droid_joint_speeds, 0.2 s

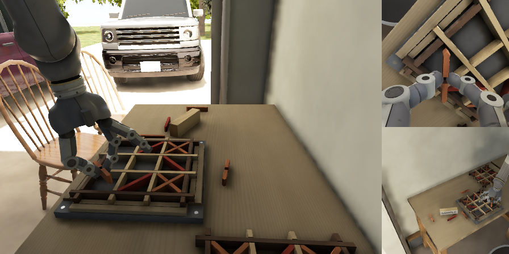R joints 52 30 8 137 -29 7 -26, 344 -266 83, 11 -7 -99, 99 10 10, 4, tips 0 -16 176, 30 108 169, 0 12 178, -30 109 168. Torso joints 880. Base. Camera 263 -755 396, 51 74 -44, 82 -58 -3

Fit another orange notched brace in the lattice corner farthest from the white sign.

[-0.04, 0.04, -0.07, 0.02, -0.03, -0.07, 0.02, 1.00, 0.000, 0.000, 0.000, 0.000, 0.000, 0.000, 0.000, 0.000, 0.000, 0.000, 0.000, 0.000, 0.000, 0.000, 0.000, 0.00]
